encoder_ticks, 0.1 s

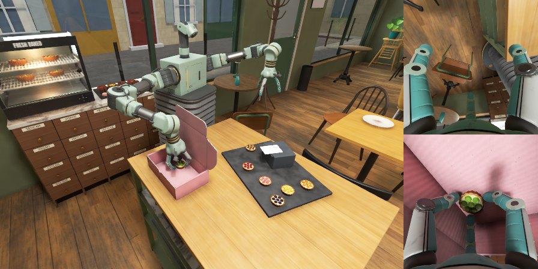R joints 110 80 -122 98 -105 85 -26, 409 -486 24, 4 16 -99, -96 -26 -9, 54, tips 0 -33 147, 31 18 146, -32 18 146. L joints 108 41 -92 93 -118 122 -79, 514 228 210, 0 0 -100, 0 -100 0, 142, tips 0 82 147, 71 -41 147, -71 -41 147. Torso joints 344. Base. Camera 972 -1030 687, -52 66 -54, 79 62 0
3296,2962,657,3165,858,3015,1757,54,0,-33,147,31,18,146,-32,18,146,3275,2510,1001,3108,703,3440,1151,142,0,82,147,71,-41,147,-71,-41,147,344,0,0,2048

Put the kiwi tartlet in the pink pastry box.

3296,2962,657,3165,858,3015,1757,74,0,-44,147,39,22,146,-39,22,146,3275,2510,1001,3108,703,3440,1151,142,0,82,147,71,-41,147,-71,-41,147,344,0,0,2048
